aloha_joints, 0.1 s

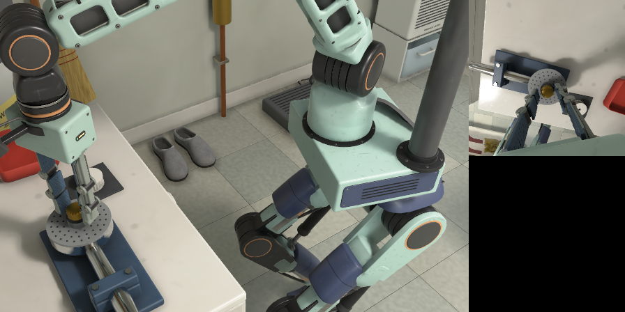R joints -39 33 -30 79 16 73 139, 551 181 99, 0 0 -100, 75 -66 0, 40. Torso joints 239. Base. Camera 456 776 678, -19 -73 -66, -97 25 0
[-0.683, 0.572, -0.530, 1.373, 0.285, 1.275, 2.427, 0.29, 0.239, 0.000, 0.000, 0.000]

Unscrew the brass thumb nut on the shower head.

[-0.746, 0.591, -0.627, 1.378, 0.339, 1.280, 2.854, 0.29, 0.239, 0.000, 0.000, 0.000]
